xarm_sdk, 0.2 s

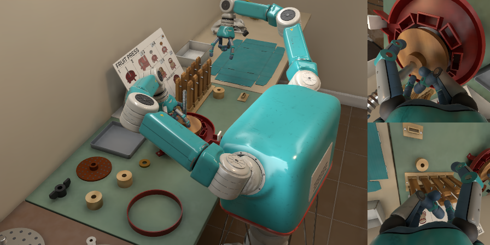R 494 -474 983, -10 33 -94, 47 85 24, 23, tips 0 25 79, 61 0 123, 0 62 123, 14 0 91. L 446 -37 884, -32 -26 -91, 4 96 -29, 13, tips 0 -24 83, 61 0 123, 0 -50 123, 13 0 96. Base. Camera -257 950 1760, 45 -67 -59, -83 -56 0
right.set_servo_cartesian([493.9, -473.6, 982.8, 165.4, -13.7, 154.5])
right.set_gripper_position(158)
right.move_thumb(0.0, 24.9, 78.9)
right.move_index(61.1, 0.0, 123.1)
right.move_middle(0.0, 61.8, 123.1)
right.move_ring(14.3, 0.0, 90.9)
left.set_servo_cartesian([445.9, -36.9, 883.8, -162.6, -17.3, 172.4])
left.set_gripper_position(87)
left.move_thumb(0.0, -24.0, 82.8)
left.move_index(61.2, 0.0, 123.1)
left.move_middle(0.0, -50.3, 123.2)
left.move_ring(12.6, 0.0, 96.0)
base.move(0.0, 0.0, 0.0)

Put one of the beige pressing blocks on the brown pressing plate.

right.set_servo_cartesian([484.0, -472.1, 954.3, 165.5, -13.8, 143.0])
right.set_gripper_position(162)
right.move_thumb(0.0, 23.4, 84.8)
right.move_index(61.0, 0.0, 122.8)
right.move_middle(0.0, 61.6, 123.0)
right.move_ring(17.6, 0.0, 80.5)
left.set_servo_cartesian([456.9, -26.4, 910.3, -162.6, -17.2, 172.4])
left.set_gripper_position(436)
left.move_thumb(0.0, 39.0, 121.8)
left.move_index(92.2, 0.0, 112.1)
left.move_middle(0.0, -43.8, 123.1)
left.move_ring(-89.4, 0.0, 114.0)
